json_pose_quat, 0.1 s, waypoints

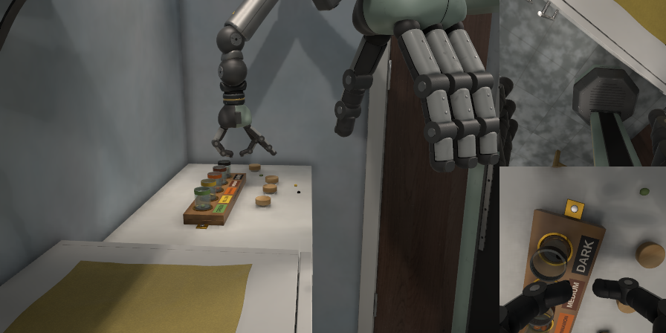R 252 -591 84, -2 0 -100, -98 21 2, 17, tips 0 -18 128, 23 101 131, 0 16 131, -23 100 131. L 432 219 290, 0 0 -100, 0 -100 0, 126, tips 0 76 145, 23 -74 147, 0 -74 147, -23 -74 147. Base. Camera 711 522 360, -40 -88 -25, -91 41 -2
{"right": {"position": [0.252, -0.591, 0.084], "rotation": [0.007, 0.629, -0.777, -0.008], "gripper": 0.017, "thumb": [0.000, -0.018, 0.128], "index": [0.023, 0.101, 0.131], "middle": [0.000, 0.016, 0.131], "ring": [-0.023, 0.100, 0.131]}, "left": {"position": [0.432, 0.219, 0.290], "rotation": [0.000, -1.000, 0.000, 0.001], "gripper": 0.126, "thumb": [0.000, 0.076, 0.145], "index": [0.023, -0.074, 0.147], "middle": [0.000, -0.074, 0.147], "ring": [-0.023, -0.074, 0.147]}, "base": [0.000, 0.000, 0.000]}

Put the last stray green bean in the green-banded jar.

{"right": {"position": [0.224, -0.601, 0.083], "rotation": [0.003, 0.648, -0.762, 0.000], "gripper": 0.016, "thumb": [0.000, -0.018, 0.129], "index": [0.023, 0.102, 0.130], "middle": [0.000, 0.016, 0.130], "ring": [-0.023, 0.101, 0.130]}, "left": {"position": [0.432, 0.220, 0.290], "rotation": [0.000, -1.000, 0.000, 0.000]}, "base": [-0.001, 0.000, 0.000]}
